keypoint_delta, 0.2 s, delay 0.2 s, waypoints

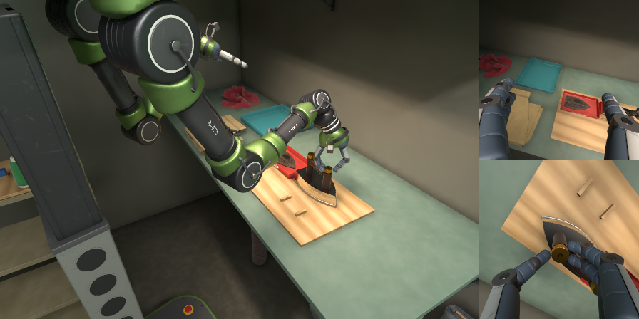R 277 603 851, -1 100 0, -96 -1 29, 25, tips 0 -21 145, 12 21 147, -12 20 146. L -45 312 1139, 65 58 50, 61 -1 -79, 126, tips 0 75 145, 12 -74 147, -12 -74 147. Base. Camera 1646, -2 55 84, 100 4 0

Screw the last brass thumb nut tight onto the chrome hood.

R499500502491500530513500470t500504500i500495500m500496500 L500500501500500500500500500 B500500500
